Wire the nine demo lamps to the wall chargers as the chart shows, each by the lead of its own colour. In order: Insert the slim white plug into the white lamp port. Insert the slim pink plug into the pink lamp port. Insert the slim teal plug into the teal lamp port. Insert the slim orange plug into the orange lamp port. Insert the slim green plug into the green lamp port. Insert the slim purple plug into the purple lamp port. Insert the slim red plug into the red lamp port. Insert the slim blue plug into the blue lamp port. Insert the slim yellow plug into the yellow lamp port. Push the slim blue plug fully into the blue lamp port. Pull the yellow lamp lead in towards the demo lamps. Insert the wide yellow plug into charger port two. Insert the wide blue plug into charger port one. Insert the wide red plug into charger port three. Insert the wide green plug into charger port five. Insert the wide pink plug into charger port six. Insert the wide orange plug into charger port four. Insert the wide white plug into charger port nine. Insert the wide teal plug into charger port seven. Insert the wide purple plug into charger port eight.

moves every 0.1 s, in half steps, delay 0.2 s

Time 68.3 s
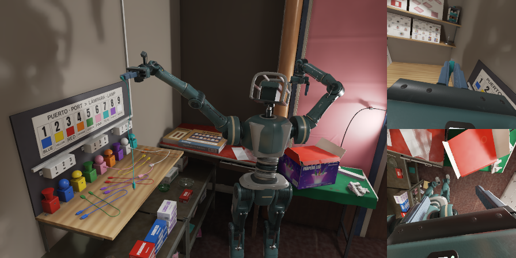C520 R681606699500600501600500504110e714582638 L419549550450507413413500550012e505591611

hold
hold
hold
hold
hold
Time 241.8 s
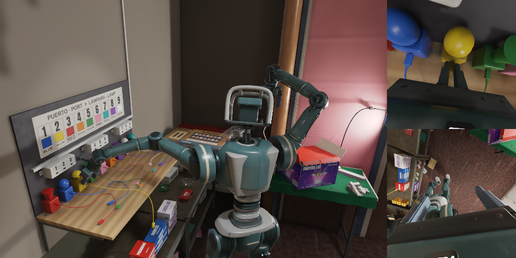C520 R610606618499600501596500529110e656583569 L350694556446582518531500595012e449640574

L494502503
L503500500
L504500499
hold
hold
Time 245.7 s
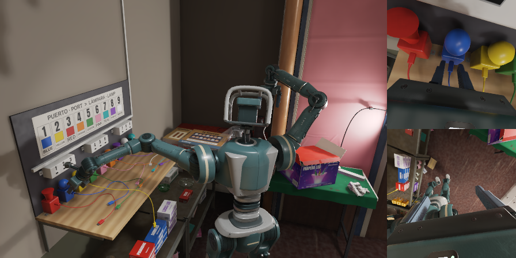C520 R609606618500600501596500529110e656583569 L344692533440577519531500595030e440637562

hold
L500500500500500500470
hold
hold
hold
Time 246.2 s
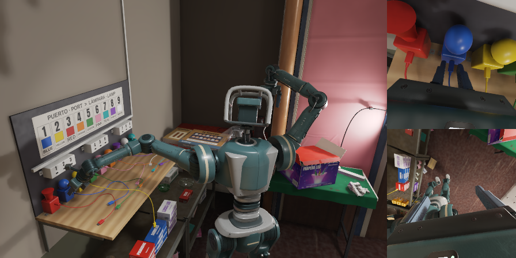C520 R609606618500600501596500529110e656583569 L344694533439577519531500595023e440638562

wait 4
L499498501
L496500501
L494500503
L491500503
L490500504
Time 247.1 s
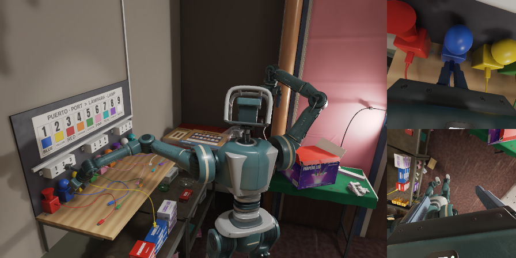C520 R609606618500600501596500529110e656583569 L344694533440578519531500595012e440639562

L487502504
L487502504
L489502505
hold
hold
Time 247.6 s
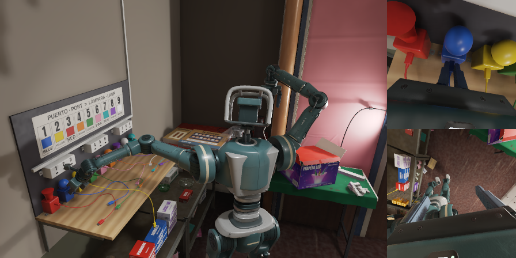C520 R610606618499600501596500529110e656583569 L343694533440578519531500595012e439639561

L486502505
L483502505
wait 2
L483504508
hold
L484502507
L493502504
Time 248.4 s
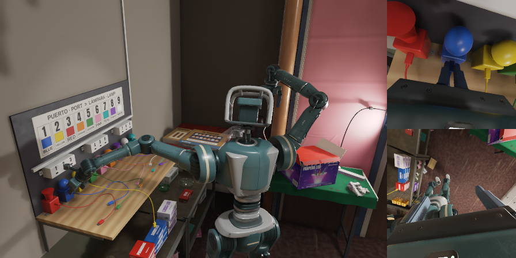C520 R610606618499600501596500529110e656583569 L343694533441578519531500595012e439639561

L501500501
L503500500
hold
L503498500
hold
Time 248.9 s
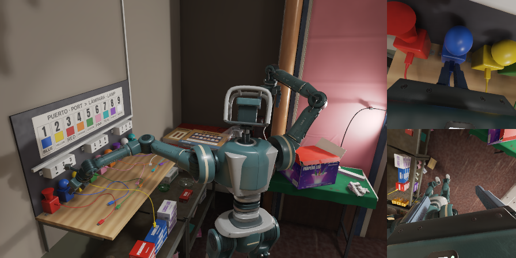C520 R609606618500600501596500529110e656583569 L343694533439577519530500595012e440639562

L503498500500502500518
hold
hold
hold
hold
hold
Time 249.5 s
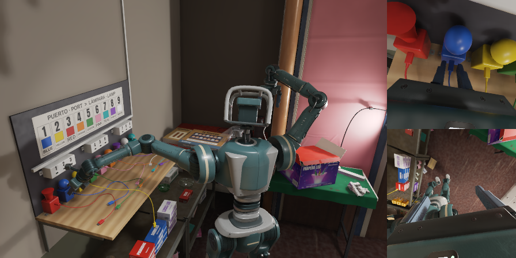C520 R609606618500600501596500529110e656583569 L344694533439577520531500595030e440639562

hold
L517480495e508480509
L538464491500500497500e519466520
L564466497499500493500e529468533
L581480506496500490500e540474545
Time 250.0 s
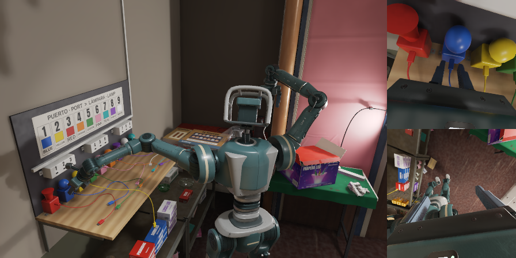C520 R609605618500600501596500529110e656583569 L346691532440577520531500595030e441637563

L593494513495502486500e549478550
L601504519495502483500e551484551
L607510519493502481500e558486552
L609510521492502480500
L609510521493502479500
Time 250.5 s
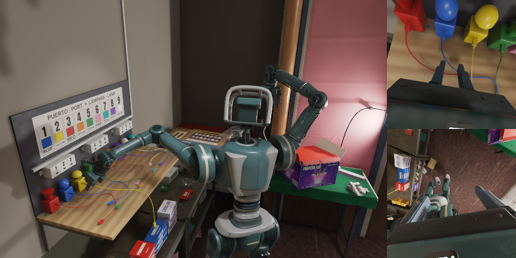C520 R609606618500600501596500529110e656583569 L370688535449584517532500595030e452630575

L609512521493502479500
L610512519492502480500
L611512521492502480500
L611512521493502479500e573494533
L609510521493502479500
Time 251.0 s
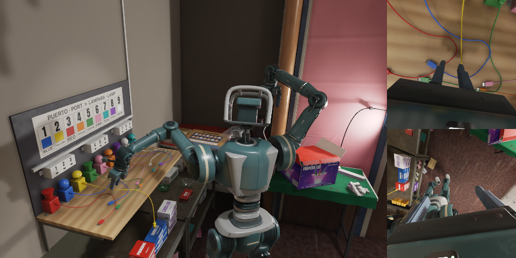C520 R609606618500600501596500529110e656583569 L399691541465593512534500594030e469629587

L604510519492502480500
L597510517492502483500
L575508514495502486500
L549504508496502490500
L524504502
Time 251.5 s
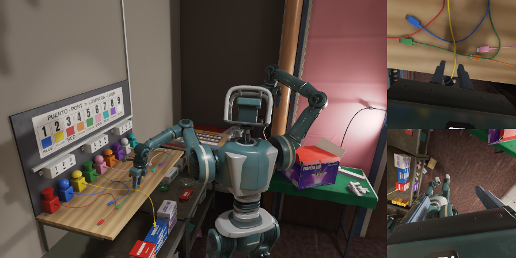C520 R609606618500600501596500529110e656583569 L426693547480598507536500593030e489629595

L507502502500500497500
hold
hold
hold
hold
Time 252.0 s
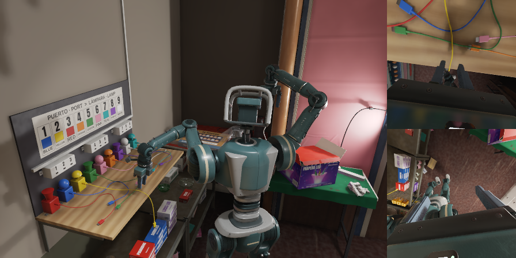C520 R609606618500600501596500529110e656583569 L431693548483598506536500593030e494629596

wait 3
L493532501500500500491
L487562501500500500490
L486564500
L490548501
L497526500
L500508500500500500500
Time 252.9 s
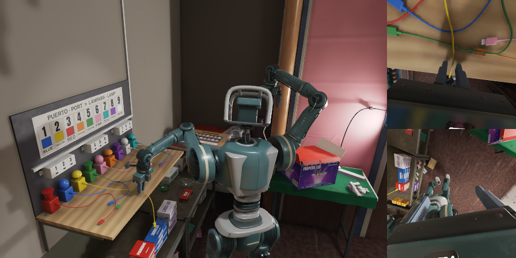C520 R609606618500600501596500529110e656583569 L428703548484598506536500593020e491635596

hold
L500504500499500499486
hold
hold
hold
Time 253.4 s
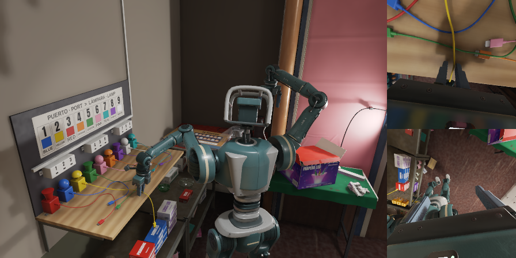C520 R609606618500600501596500529110e656583569 L428706548484598506536501593015e490637596

L500504500501500499500
hold
hold
L490478504500502500500e496480496
L480452508500504500500
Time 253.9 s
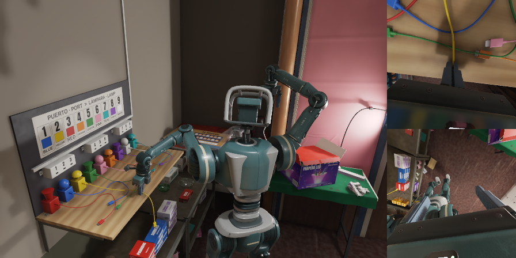C520 R609606618500600501596500529110e656583569 L428706548484599506536500593003e490637596

L476438509500512500500
L479438509500520500500
L480440508500524500500
L480444508500526500500
L480448508500526500500
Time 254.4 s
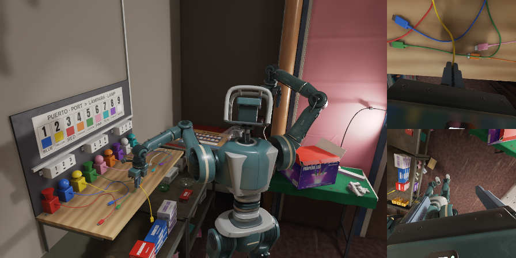C520 R609606618500600501596500529110e656583569 L423695550485599507544500590003e488630595

L481448510500526500500
L477446511501526501500
L473446512501526501500
L467446515500526500500
L461444518500524500500
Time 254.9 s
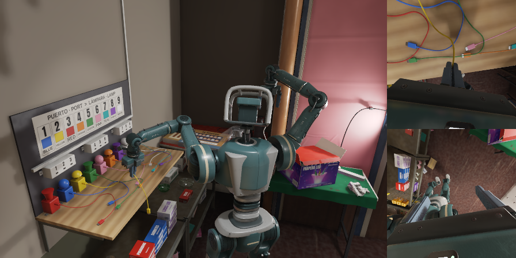C520 R609606618500600501596500529110e656583569 L418680552487599511565500576003e485621592

L459444518500524500500e474466475
L457444516500526500500
L457444519500526500500
L457448519501526501500
L464466518501526501500
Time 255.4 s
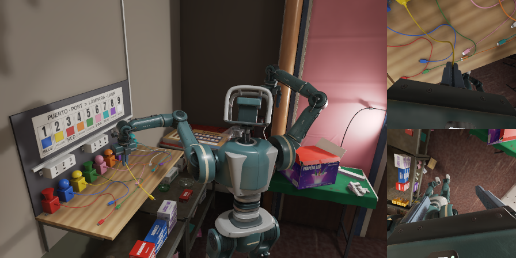C520 R609606618500600501596500529110e656583569 L408665556490599514581500559003e479613586

L470488515500526500500
L479518512500526500500
L486538511501526501500
L491548511501526501500
L491550511500526500500
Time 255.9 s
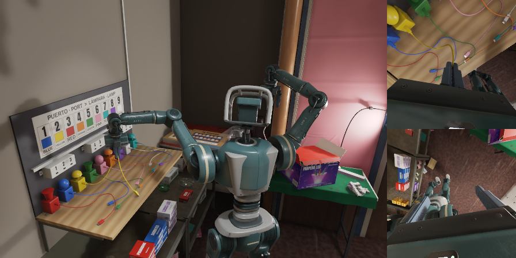C520 R609606618500600501596500529110e656583569 L399659560494599516593500537003e472610581

L491550508500526500500e484512498
L491552508500526500500
L491554508500526500500
L493558507500526500500
L494562506501526501500
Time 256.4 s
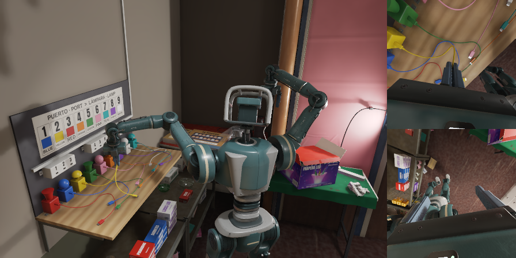C520 R609606618500600501596500529110e656582569 L396672563498599517599500513003e468614581

L496564507501524501500
L494566506500524500500
L494566506500526500500e482528498
L496568504500526500500e483526497
L497568506500524500500
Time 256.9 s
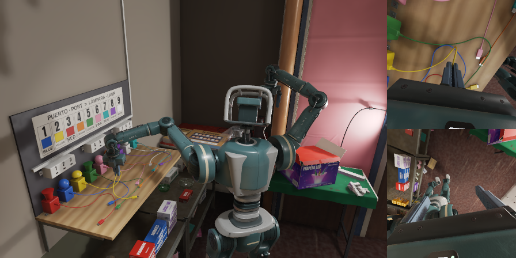C520 R609606618500600501596500529110e656583569 L394689565502598517599500489003e463622581

L499562504500516500500
L499550501500506500514
L500528500
L500510500
hold
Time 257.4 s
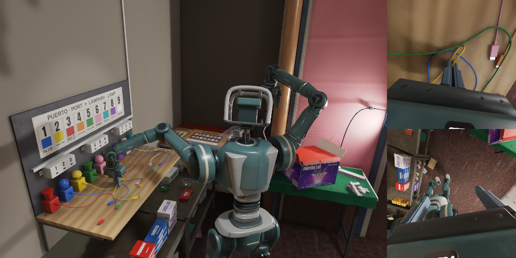C520 R609606618500600501596500529110e656583569 L394706566505599516596500472004e459630581

L494510503500500500500
hold
hold
hold
hold
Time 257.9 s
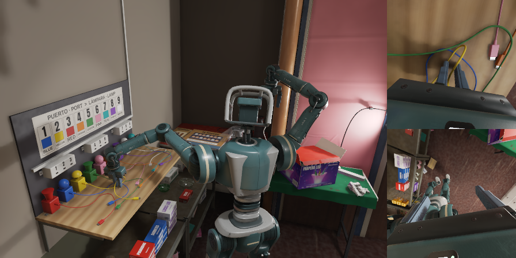C520 R610606618499600501596500529110e656583569 L394706566505599516596500472016e459630581

hold
hold
hold
hold
L494480503500500500505
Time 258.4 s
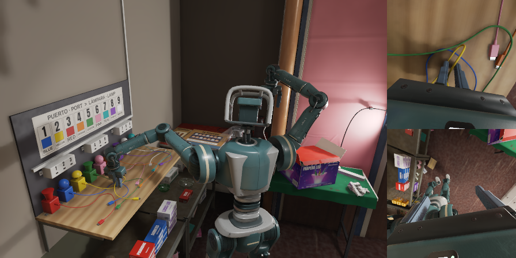C520 R610606618499600501596500529110e656583569 L394706566505599516596500472016e459630581

L494450503500500500511
L497426500
L501416499500500500503e511454492
L501430499
L500454500
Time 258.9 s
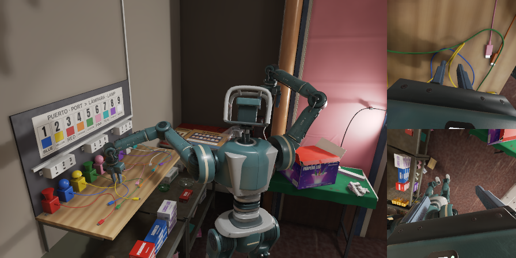C520 R609606619500600501596500529110e656583569 L393697566505599516596500472027e461626581

L499478501
hold
hold
hold
hold
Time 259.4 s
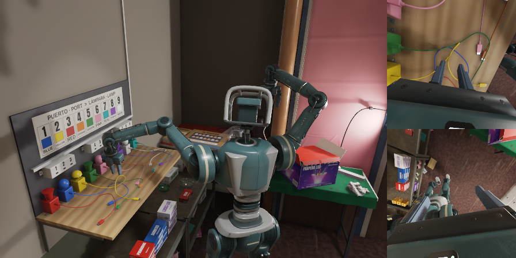C520 R609606618500600501596500529110e656583569 L393686566505599516596500472030e462620580

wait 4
B498502496
B491508486
B481516472
B473524459
B468530450
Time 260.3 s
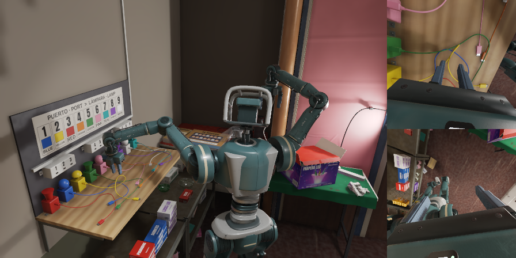C520 R611606615500600501596500527110e656583565 L393686568505599516595500469030e462620580

B466532447
B467530449
B472525457
B480518469
B490510484
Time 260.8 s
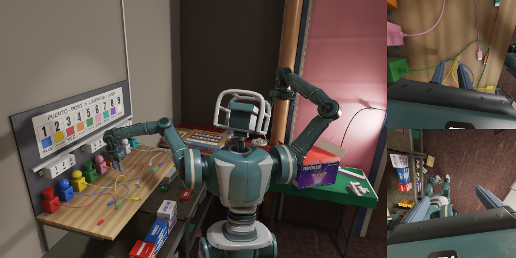C520 R615605583500600501600500509110e651583529 L393686577508598515588500452030e463620577

hold
hold
hold
hold
hold
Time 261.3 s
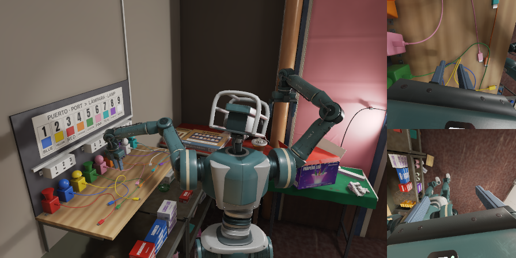C520 R615606577500600501600500504110e648583517 L393686580509599515586500449030e463620576

hold
hold
hold
hold
L510502485506510497500
L523506467510520493500
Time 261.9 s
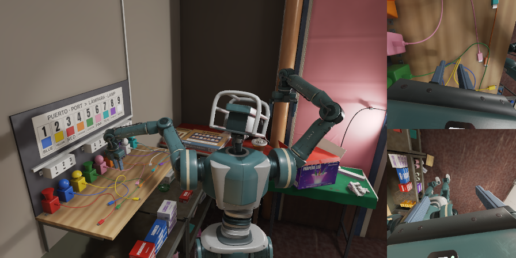C520 R615606577500600501600500504110e648583517 L393686580509599515586500449030e463620576

L532508453513526490500
L536508446514530489500
L538508444513532488500
L539508443512532486500
L539510443513532485500
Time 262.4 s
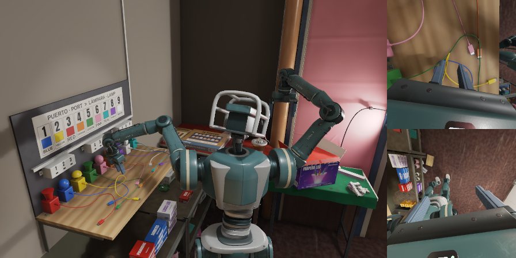C520 R615606577500600501600500504110e648583517 L399687571518596521575500434030e461616574

L539508443512532483500e470472468
L538506441509532483500e459428431
L535506441507530485500e448400389
L537506440507530485500e445410370
L537508440507532485500e449440375
